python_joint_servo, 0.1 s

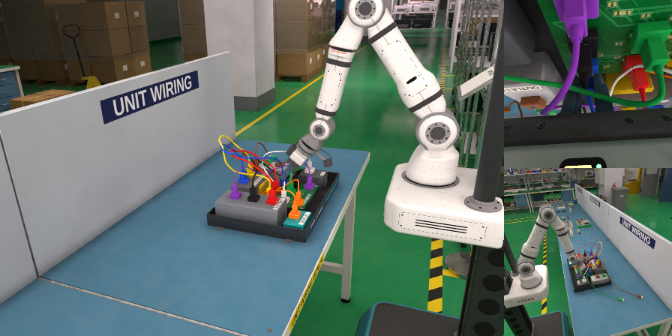R joints -6 28 140 9 -23 -3, 521 37 66, 58 0 -81, -1 100 0, 14. Torso joints 494. Base. Camera 64 1320 636, 38 -85 -37, -92 -40 -4
arm.servo_j([-0.109, 0.481, 2.447, 0.152, -0.407, -0.057])
arm.gripper.move(0.014)
torso.move(0.494)
base.move(0.000, 0.000, 0.000)

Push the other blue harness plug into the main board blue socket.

arm.servo_j([-0.109, 0.482, 2.447, 0.152, -0.407, -0.057])
arm.gripper.move(0.030)
